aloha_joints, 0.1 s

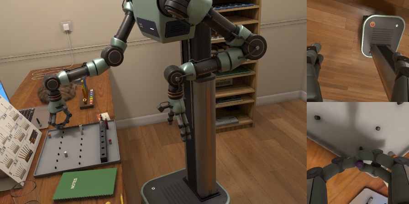R joints 30 -9 54 -7 -85 -23, 567 -153 786, 0 0 -100, 88 48 0, 1, tips 0 -10 129, 12 8 130, -12 7 130. L joints -57 14 141 8 -83 101, 131 261 840, 0 0 -100, 0 -100 0, 126, tips 0 75 145, 12 -74 147, -12 -74 147. Torso joints 788. Base. Camera 568 1210 1429, -31 -86 -40, -92 38 -9
[-0.996, 0.243, 2.456, 0.134, -1.447, 1.759, 1.00, 0.000, 0.075, 0.145, 0.012, -0.074, 0.147, -0.012, -0.074, 0.147, 0.532, -0.156, 0.939, -0.129, -1.475, -0.404, 0.00, 0.000, -0.010, 0.129, 0.012, 0.008, 0.130, -0.012, 0.007, 0.130, 0.788, 0.000, 0.000, 0.000]

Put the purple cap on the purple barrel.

[-0.996, 0.239, 2.456, 0.131, -1.448, 1.756, 1.00, 0.000, 0.075, 0.145, 0.012, -0.074, 0.147, -0.012, -0.074, 0.147, 0.480, -0.078, 1.133, -0.033, -1.611, -0.444, 0.00, 0.000, -0.008, 0.127, 0.012, 0.004, 0.128, -0.012, 0.005, 0.129, 0.788, 0.000, 0.000, 0.000]
